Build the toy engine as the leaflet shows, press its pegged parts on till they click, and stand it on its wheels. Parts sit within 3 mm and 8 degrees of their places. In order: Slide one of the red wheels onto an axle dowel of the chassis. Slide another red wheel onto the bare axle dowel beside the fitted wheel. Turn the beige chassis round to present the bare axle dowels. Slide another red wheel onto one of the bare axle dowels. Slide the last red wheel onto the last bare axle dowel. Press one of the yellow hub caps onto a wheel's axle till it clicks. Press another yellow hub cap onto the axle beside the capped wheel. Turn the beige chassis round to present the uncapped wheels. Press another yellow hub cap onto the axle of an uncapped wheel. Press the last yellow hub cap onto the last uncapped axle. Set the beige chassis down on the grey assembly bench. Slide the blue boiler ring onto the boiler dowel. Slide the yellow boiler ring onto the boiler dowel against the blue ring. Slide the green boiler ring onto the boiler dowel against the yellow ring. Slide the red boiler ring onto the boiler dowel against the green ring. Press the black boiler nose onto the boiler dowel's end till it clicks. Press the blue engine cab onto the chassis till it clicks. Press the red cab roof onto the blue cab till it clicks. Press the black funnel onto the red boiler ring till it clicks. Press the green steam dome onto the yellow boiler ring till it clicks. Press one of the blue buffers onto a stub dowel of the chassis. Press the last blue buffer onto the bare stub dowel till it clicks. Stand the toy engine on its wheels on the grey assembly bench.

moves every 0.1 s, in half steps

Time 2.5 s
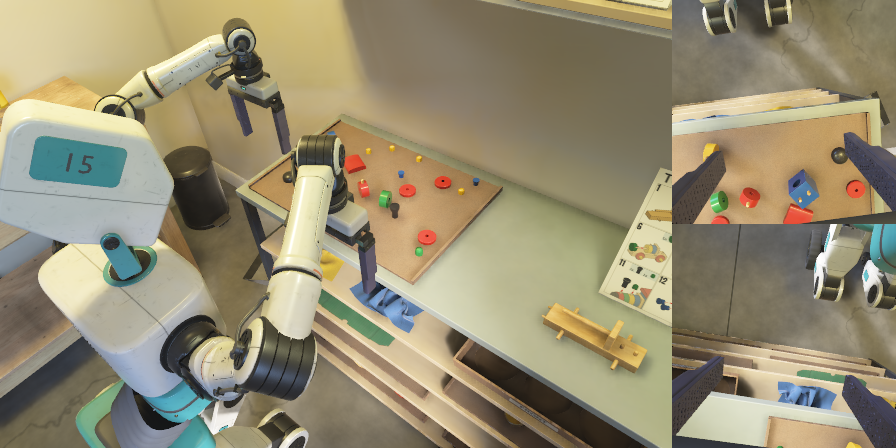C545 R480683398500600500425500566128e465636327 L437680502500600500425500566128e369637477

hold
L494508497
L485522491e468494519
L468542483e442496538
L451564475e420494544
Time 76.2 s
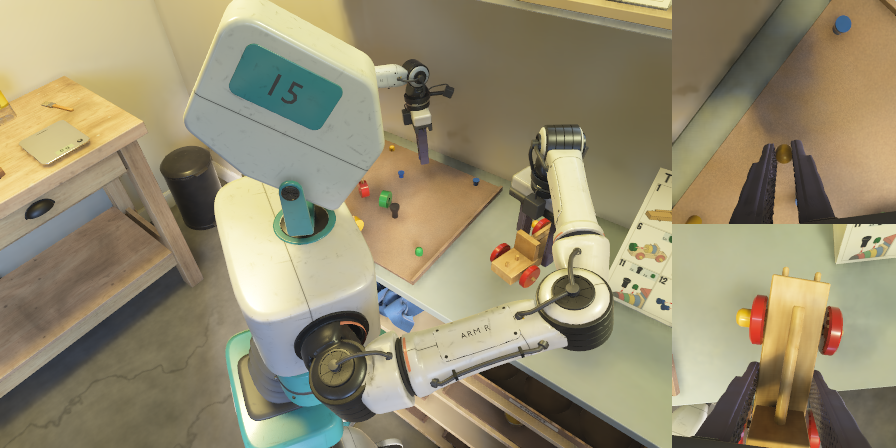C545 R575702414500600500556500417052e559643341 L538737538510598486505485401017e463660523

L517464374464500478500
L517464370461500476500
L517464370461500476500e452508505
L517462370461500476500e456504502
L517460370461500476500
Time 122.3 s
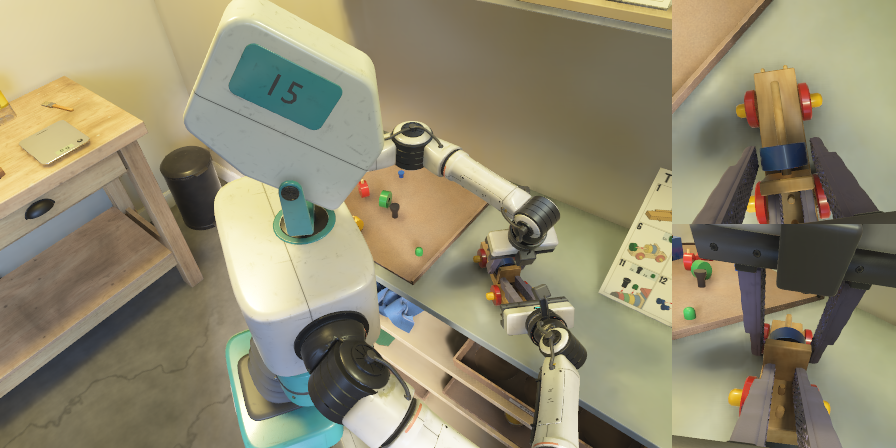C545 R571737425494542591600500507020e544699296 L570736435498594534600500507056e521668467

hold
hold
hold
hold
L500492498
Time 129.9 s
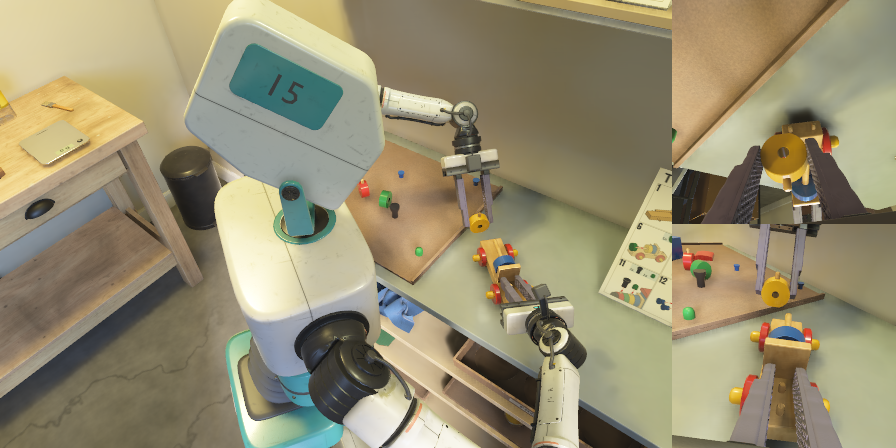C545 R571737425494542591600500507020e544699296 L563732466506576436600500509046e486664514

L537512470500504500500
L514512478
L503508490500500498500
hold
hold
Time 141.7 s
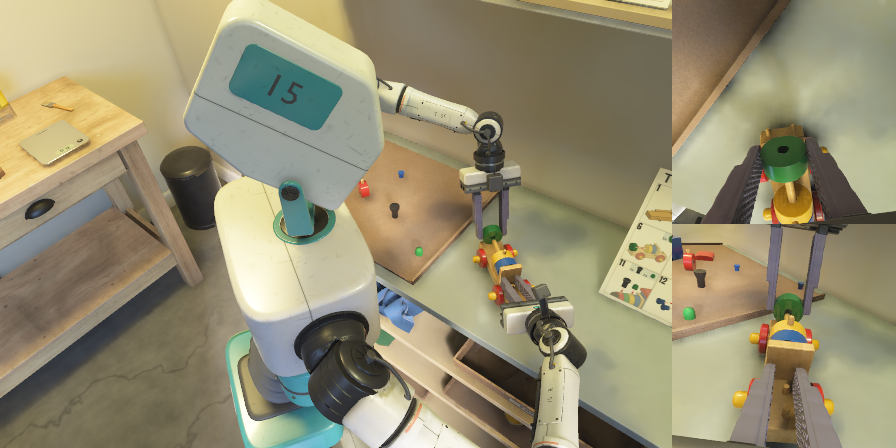C545 R571737425494542591600500507020e544699296 L568736459504594466599500511046e496656506

L499504492
L501502490
L501500488
L501500488
L501500490
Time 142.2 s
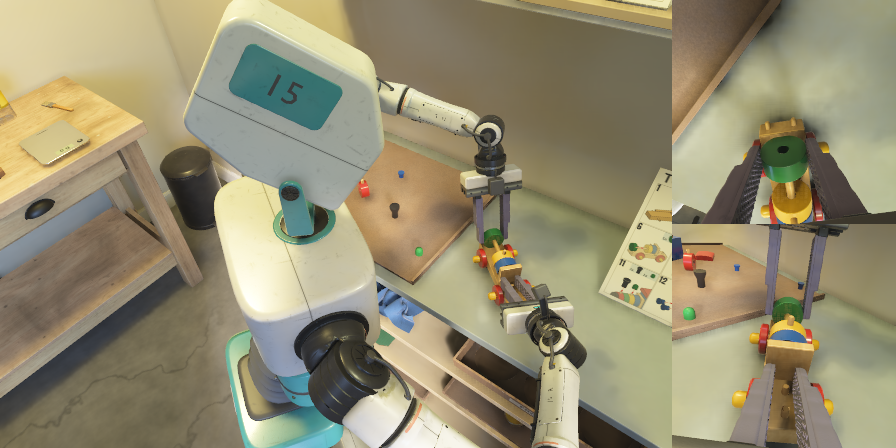C545 R571737425494542591600500507020e544699296 L568736457504594466599500512046e497656505

L501500492
hold
hold
hold
L501500486
L503500470
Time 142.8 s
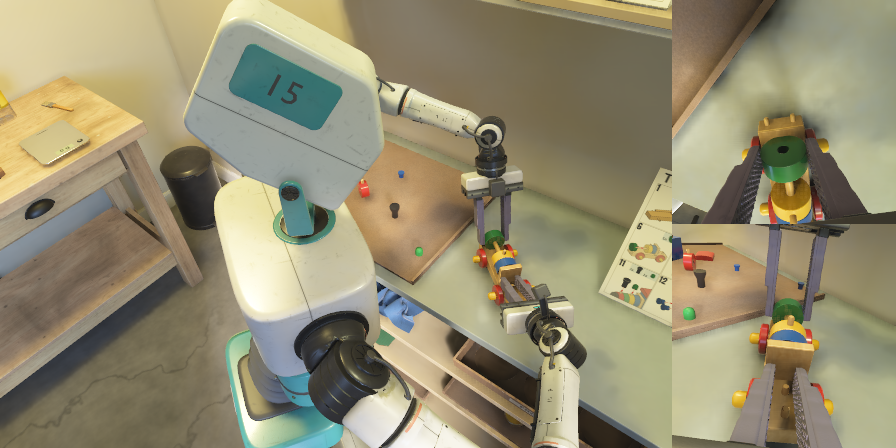C545 R571737426494542591600500507020e544699296 L568736455504594466599500512046e497656505

L504500457
L505500453500498500500
L504500463
L502500480500500498510
L501500492
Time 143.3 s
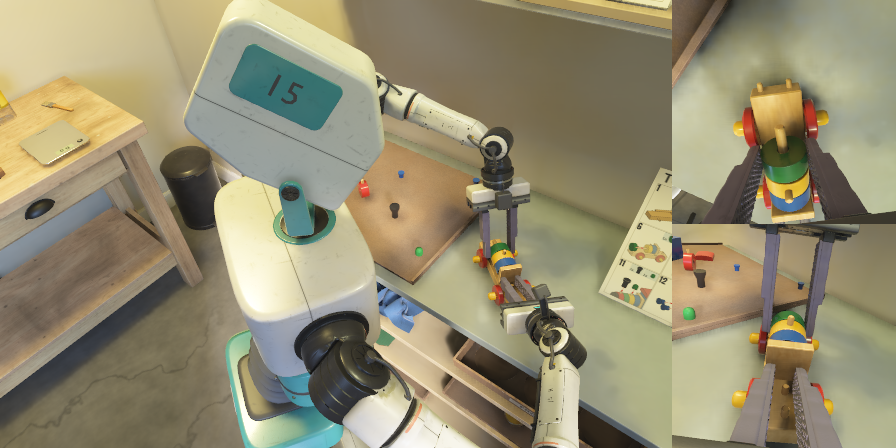C545 R571737425494542591600500507020e544699296 L569736445505594466599500512046e501655501

L500500496500500500500
hold
hold
hold
hold
hold
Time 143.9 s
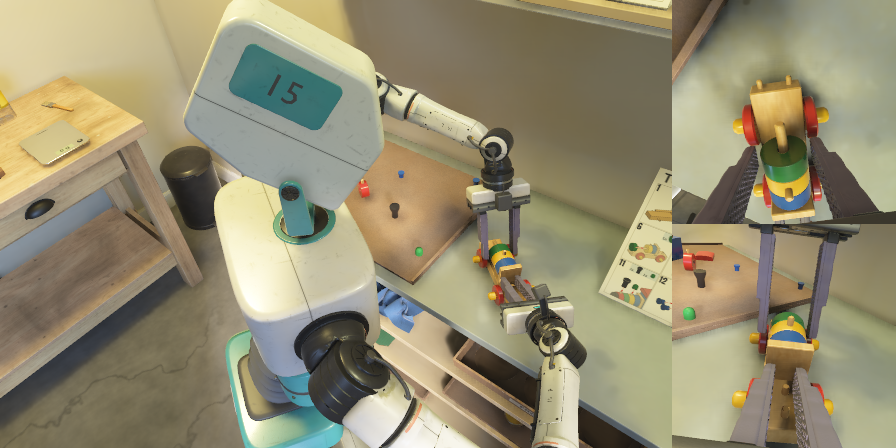C545 R571737425494542591600500507020e544699296 L569736444505594466599500512056e501655501

L500494504e498492500
L499484508e498486500
L497470512
L492460519500502500518
L477456532502512498500
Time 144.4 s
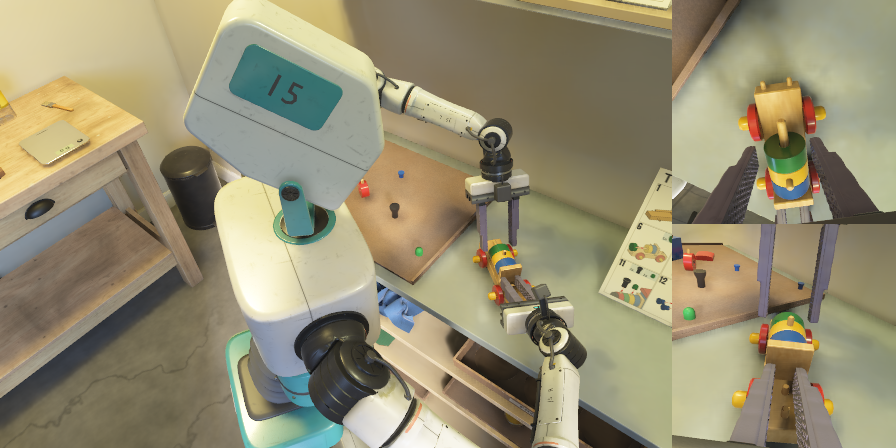C545 R571737425494542591600500507020e544699296 L568730447504594466599499512056e499651502

L459458548506522497500
L436462565508534495500
L421466576510542495500
L416470581510544495500
L414476583510546495500
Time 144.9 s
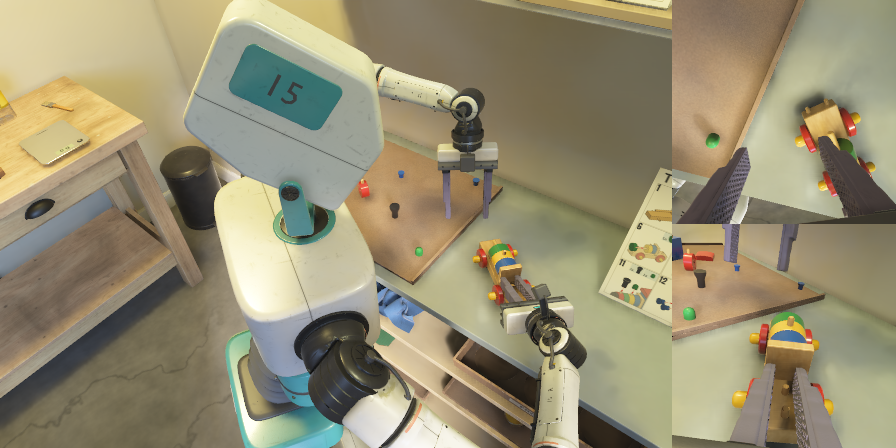C545 R571737425494542591600500507020e544699296 L550720465500596473598494479074e482647514

L412486585512548495500
L410494585512548495500
L410500587512548495500e410512529
L410504587512550495500e406516524
L410508587512550495500e405524518
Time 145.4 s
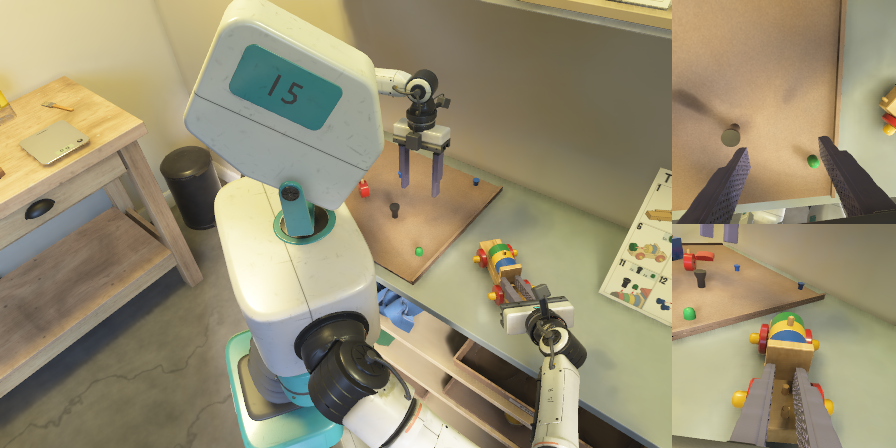C545 R571737425494542591600500507020e544699296 L525718489496599484577493437074e457651523

L412512587512548495500
L414522585512546495500
L416532583510546495500
L420536580510544495500
L427536576510540495500
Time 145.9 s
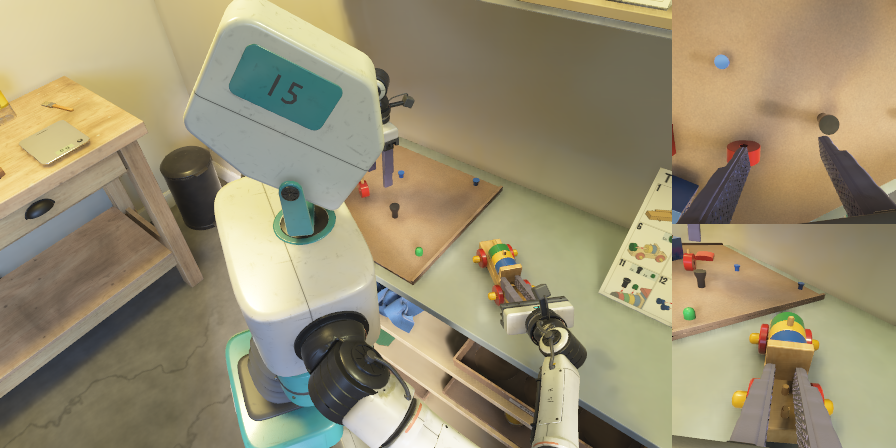C545 R571737425494542591600500507020e544699296 L502724512498600495542496409074e428663523

L443526556508532497500
L463516536506520499500
L484508518504510500500
hold
hold
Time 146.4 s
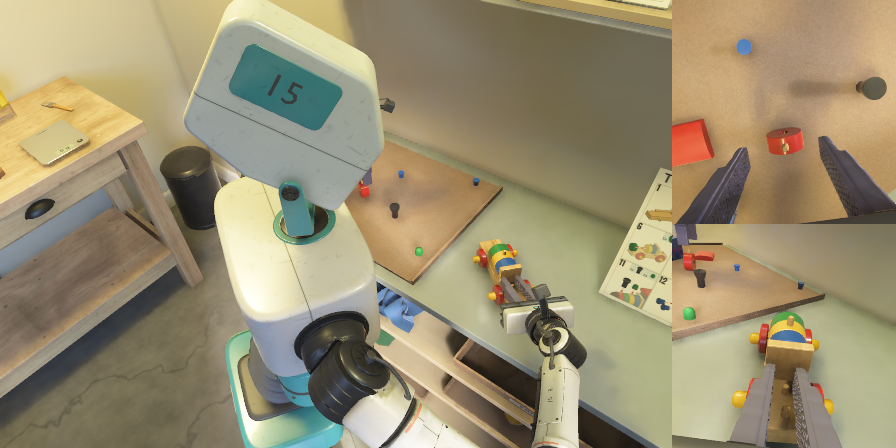C545 R571737425494542591600500507020e544699296 L493729521500600500526500403074e418668519

hold
L500510500
L500522500
L500538500
L502550498
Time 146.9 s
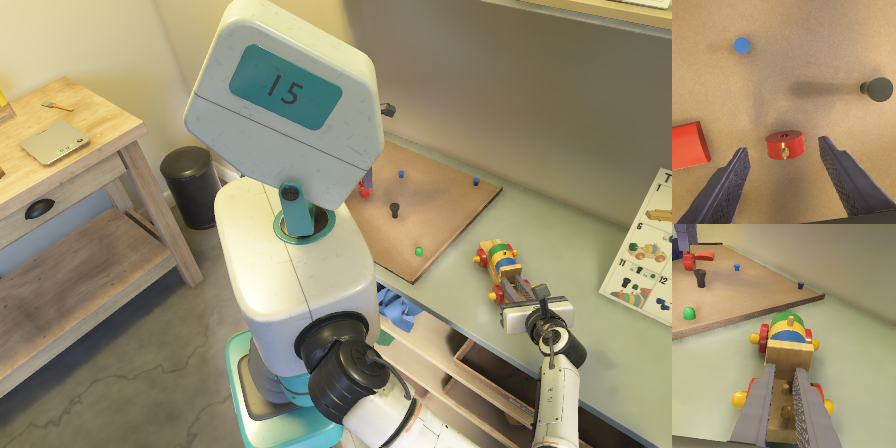C545 R571737425494542591600500507020e544699296 L493733521500600500526500403074e418668519

L502550498
L500542500502500500500
L498528500
L500514500
hold
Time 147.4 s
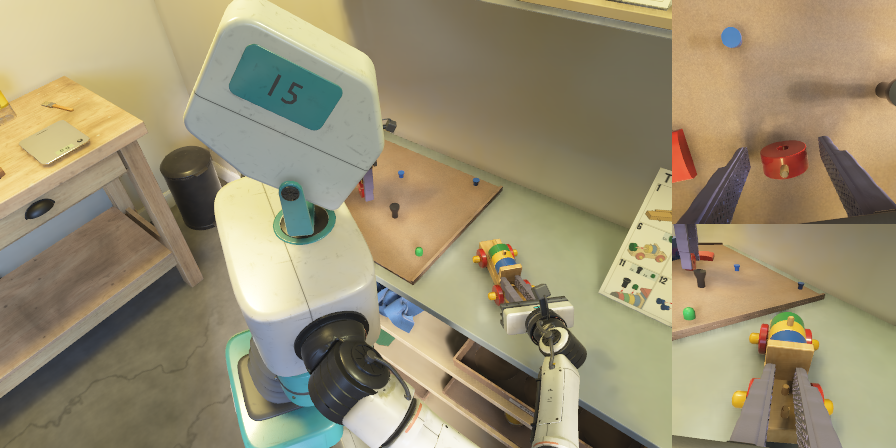C545 R571737425494542591600500507020e544699296 L493743520500600501526501403074e418668519

hold
L500500500500500500460
L500500500500500500460
L500500500500500500460
hold
L500500500500500500460
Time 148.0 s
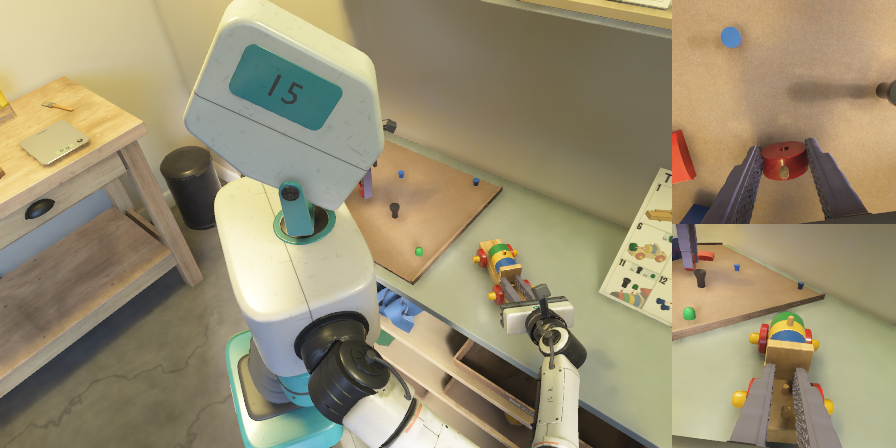C545 R571737425494542591600500507020e544699296 L493743520500600501526501403047e418668519

L500500500500500500490
L500500500500500500490
L500500500500500500490
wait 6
L500492500
L504482498500498500500
L515468488500490500500
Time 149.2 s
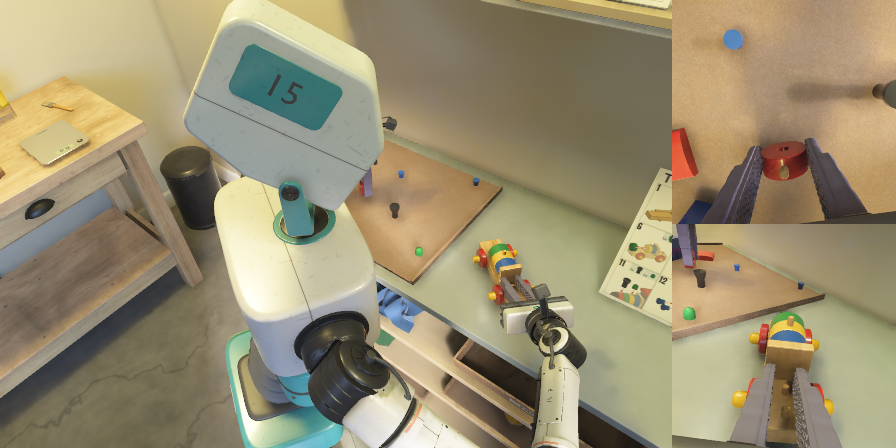C545 R571737425494542591600500507020e544699296 L494741520500600501528501404046e418668519

L532458477500482500500
L552456461500472500500
L571456447500462500500
L580460440500456500500e592456515
L582464439498454500500e595450508
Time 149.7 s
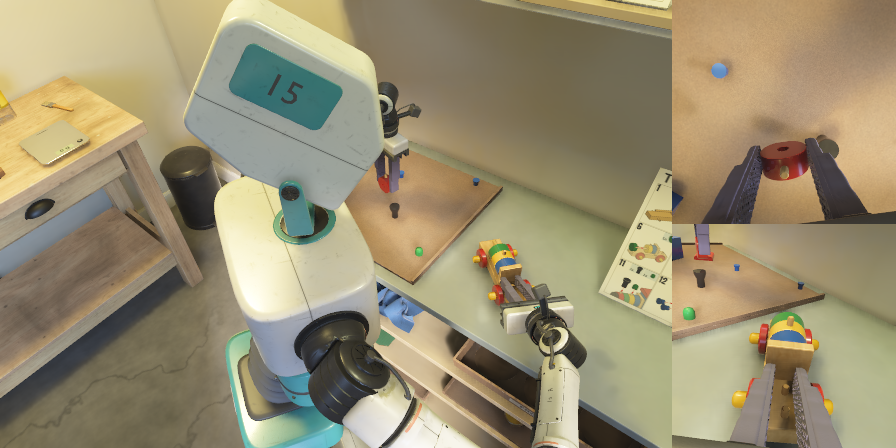C545 R571737426494542591600500507020e544699296 L511729507499600501557501418046e436660524

L582472437498454498500
L582482437500452498500
L582490437500452498500
L582494437500454498500
L582496437500454500500
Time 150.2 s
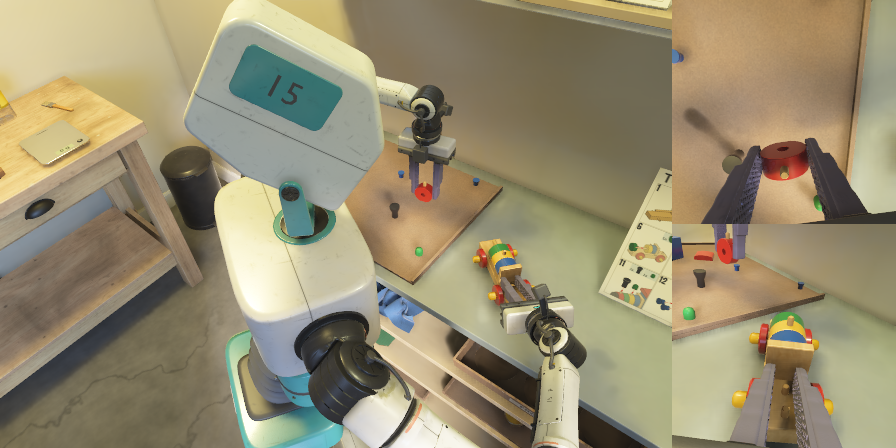C545 R571737426494542590600500507020e544699296 L534725490499600500587501451046e464650521

L584498437500454498500e595476462
L584508437500454498500e590482457
L582516439500454498500e588490451
L580524438500454498500e583502447
L578528440500456498500
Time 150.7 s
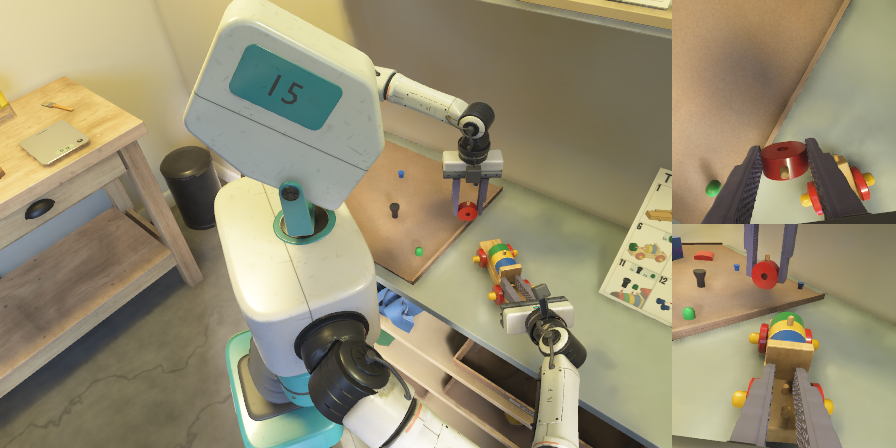C545 R571737425494542590600500507020e544699296 L558729472499600500600501494046e491647508

L566532441500462498500
L551530445500472498500
L530522459500484498500
L511514473
L503508488
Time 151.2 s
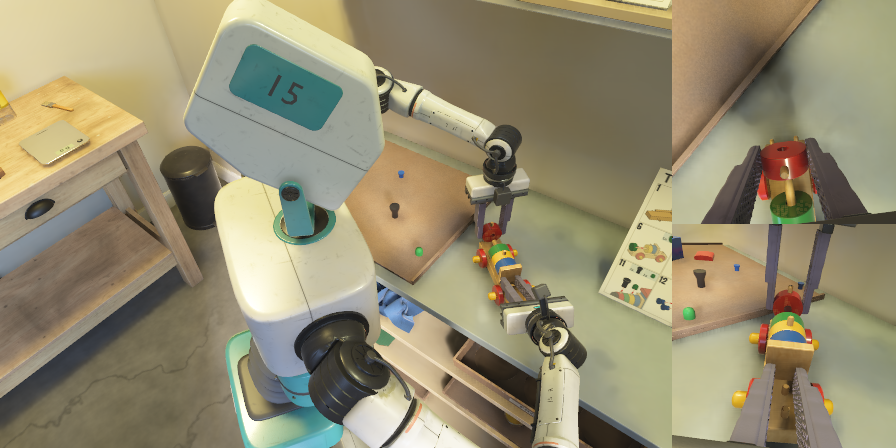C545 R571737425494542591600500507020e544699296 L567735461500600500599500512046e504650497

hold
L500500500500500500500
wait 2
L500502498
L500504496
L499506494
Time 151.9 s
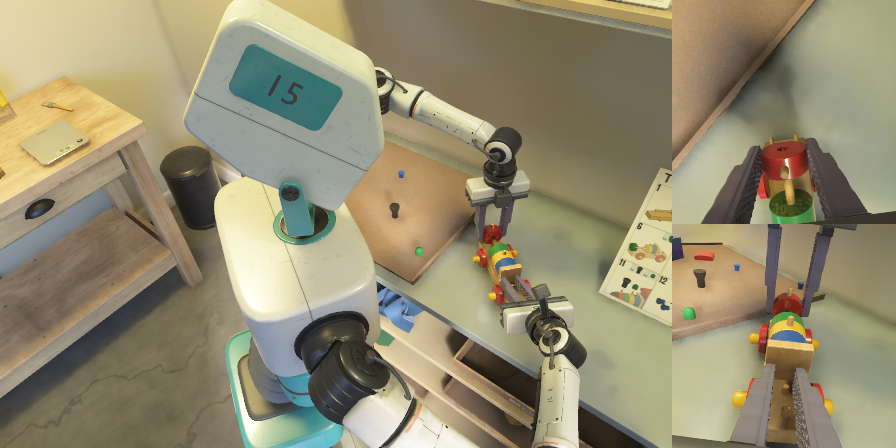C545 R571737425494542591600500507020e544699296 L567736460500600500599500512046e504651497

L501504492
L501502492
L501500490
L501500490
L501500490
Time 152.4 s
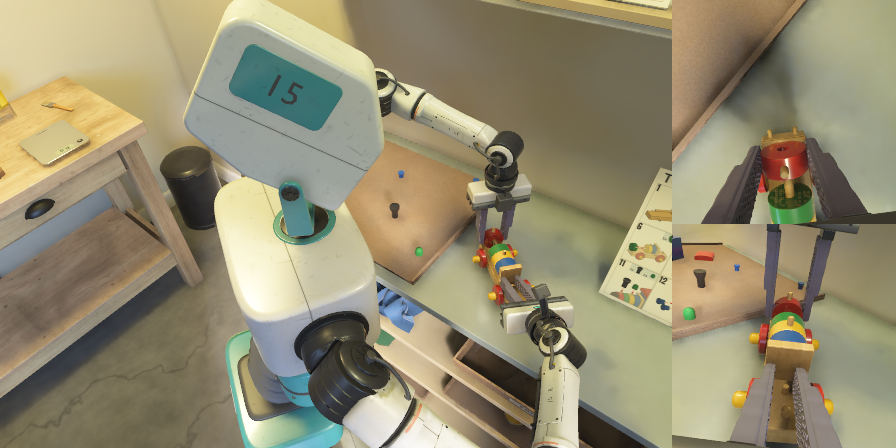C545 R571737425494542591600500507020e544699296 L568736457500600500599500512046e505651495

L501500490
L501500490
L501500490
L501500490
L501500490
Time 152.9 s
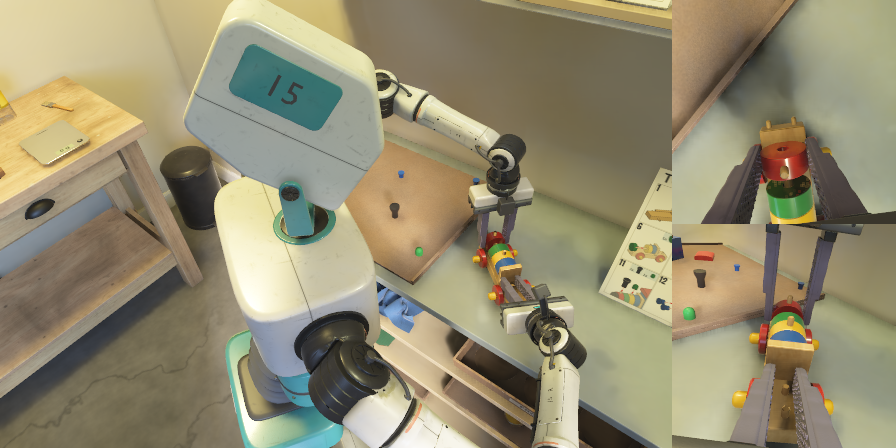C545 R571737425494542591600500507020e544699296 L568736454500600500599500512046e507651494

L501500490
L501500490
L503500490
L503500490
L501500492
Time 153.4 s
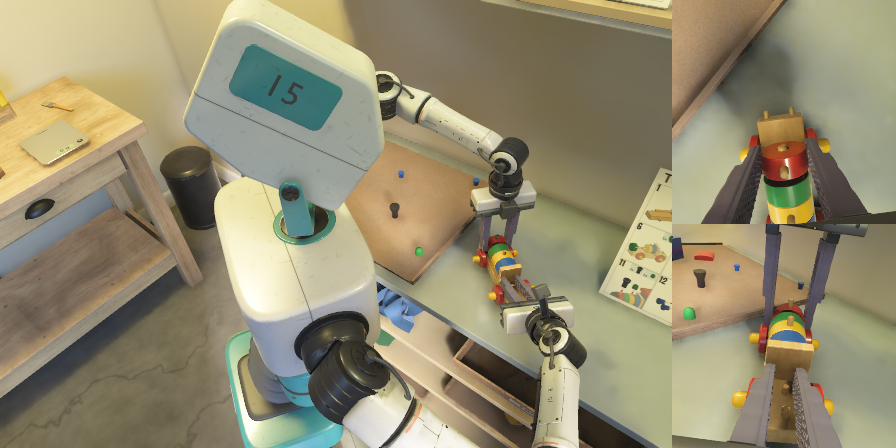C545 R571737425494542591600500507020e544699296 L569736452500600500599500512046e508651492

L499500494
L499500494500500500510
L501500494
hold
hold
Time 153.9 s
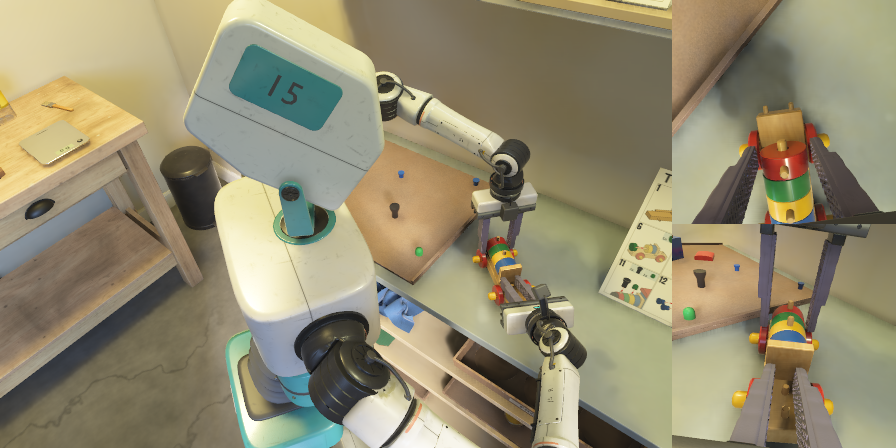C545 R571737425494542591600500507020e544699296 L569736450500600500599500512056e508651491

hold
hold
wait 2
L500492500
L500482500
L500466500
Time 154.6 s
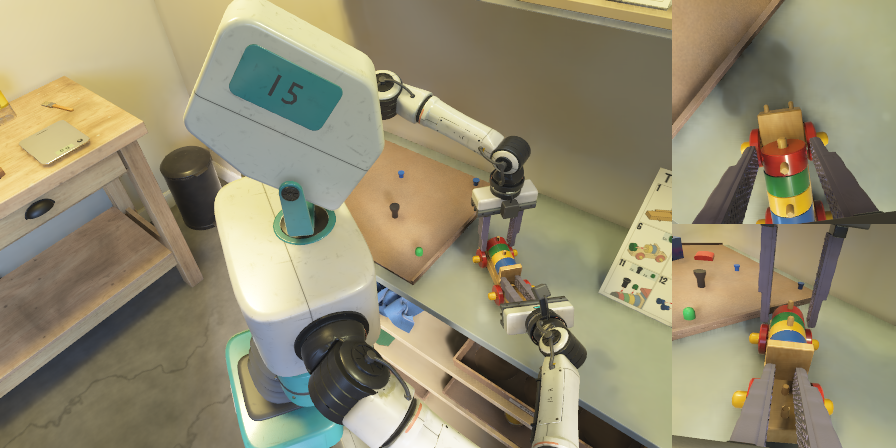C545 R571737425494542591600500507020e544699296 L569734450500600500599500512056e508650491

L496458502498502500512
L481460514498504500500
L463466530498508500500
L437478549494516503500
L414490563492522505500
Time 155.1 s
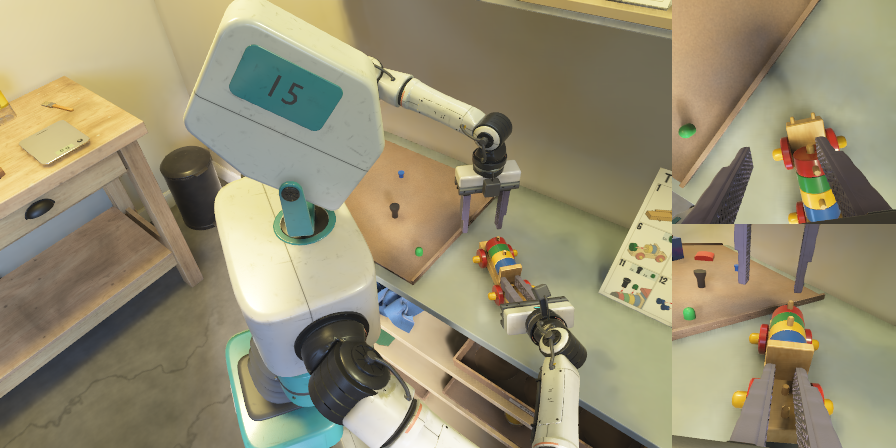C545 R571737425494542591600500507020e544699296 L558725459499600497600501503068e499645500

L403496572492522505500
L401494574494524505500e401504570
L401496574494524505500e399506558
L401496574492524505500
L399496575493524507500
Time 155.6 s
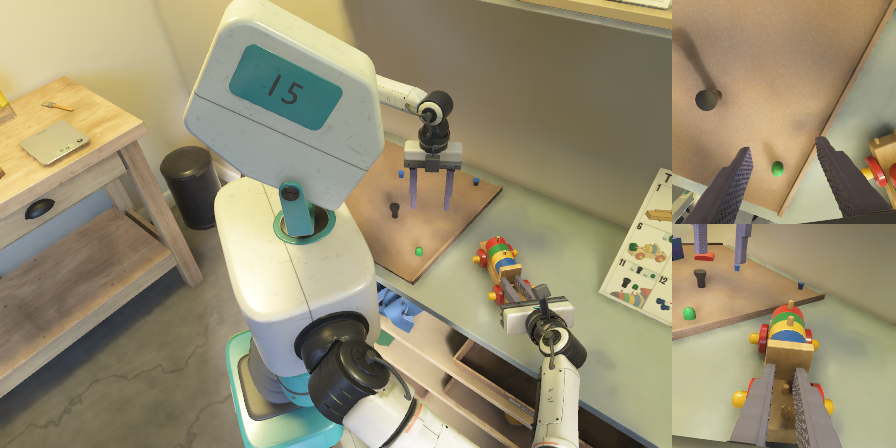C545 R571737425494542591600500507020e544699296 L530723479495599490598503480068e470648519

L399496575493524507500
L399496575494524505500
L399496577494524505500
L399496577495524507500
L399496577495524507500
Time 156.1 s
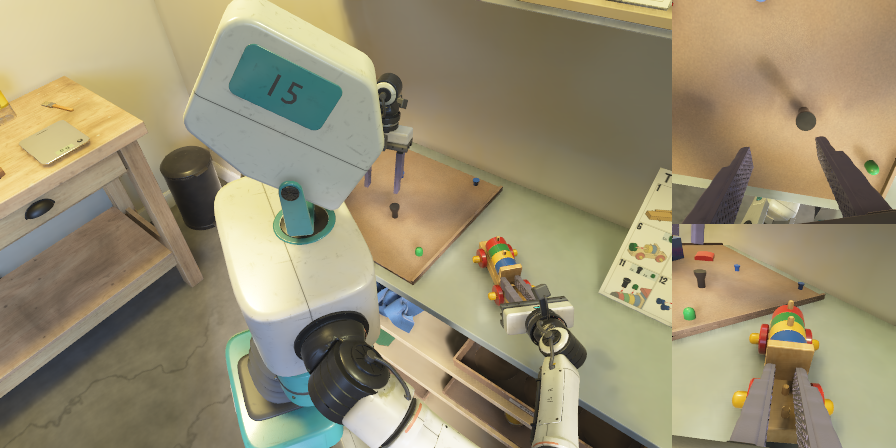C545 R571737425494542591600500507020e544699296 L502722499489598486591504458068e439658524

L401496576493524507500
L399496579493524507500
L399496579494524505500
L399496577494524505500e435536474
L405496574495522507500e447524477
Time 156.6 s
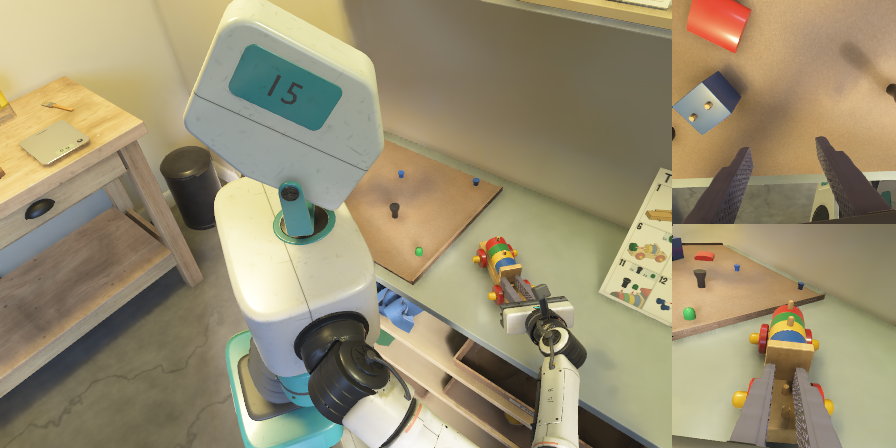C545 R571737425494542591600500507020e544699296 L474721520482597482579503438068e415669518

L411496569495522507500e454502479
L407494572494522505500e454478479
L401494576494524505500e456468478
L399496579495524507500e464470482
Re500498498 L403498576494524505500e474468483
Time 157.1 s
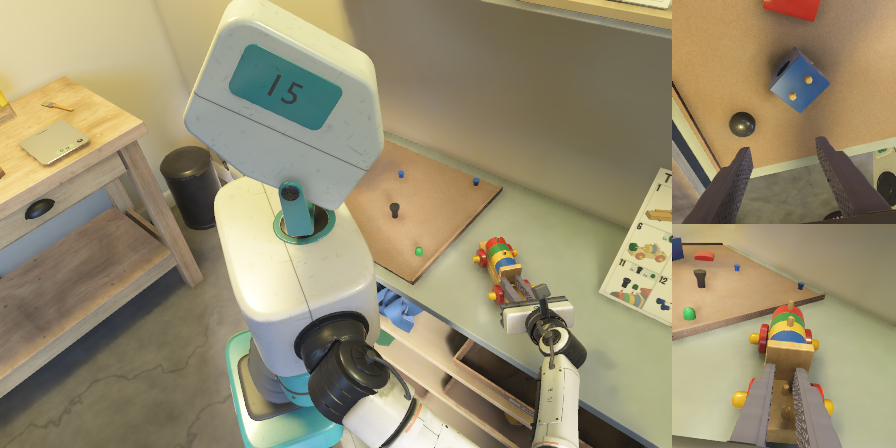C545 R571736425494542591600500507020e544699296 L447720539475595480563501423068e403665512

L416510565496520504500e480466486
L437528549498514504500e491462491
L463552530498510502500e500472498
L485568514e504488502
L498562504
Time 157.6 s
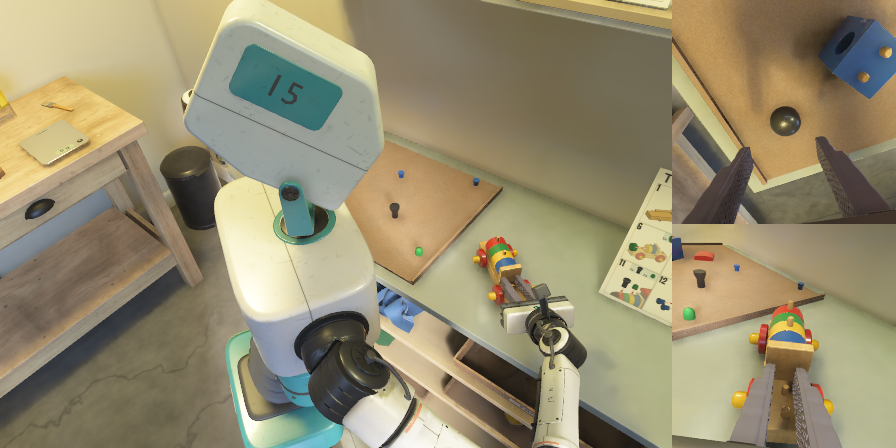C545 R571737425494542591600500507020e544699296 L435732548471594480555499417068e401658510

L500544500
L502524500502500500500
hold
hold
L500504498
